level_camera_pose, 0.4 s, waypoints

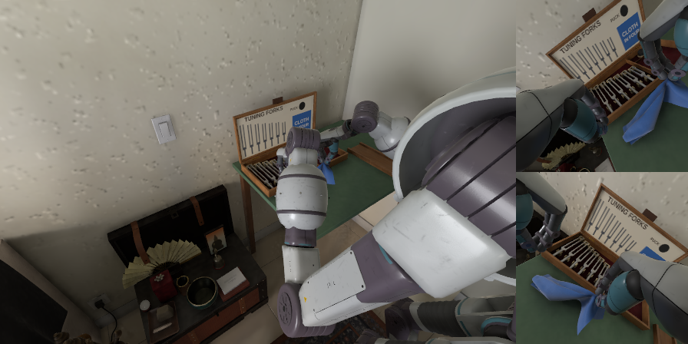R 253 603 846, -1 100 -1, -64 0 77, 0, tips 22 50 152, 30 67 154, 6 65 154. L 91 604 747, 2 100 0, 41 -1 -91, 0, tips 21 -51 152, 30 -65 154, 6 -64 153. Base. Camera 748, -3 61 79, 100 5 0
R563651462499600499436500577000t500500500i500500500m500500500 L523651437502600500541499409000t500500500i500500500m500500500 B500500500

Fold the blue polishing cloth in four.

Rt500505498i500495498 Lt501499501i500501500m500500501
